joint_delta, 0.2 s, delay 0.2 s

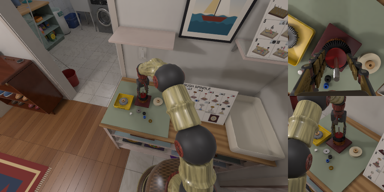R joints -19 37 26 67 0 50 -4, 697 230 948, 0 0 -100, 40 -92 0, 54. Torso joints 286. Camera 55 198 1769, 60 2 -80, 4 -100 0

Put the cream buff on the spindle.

R500497499501500502500509
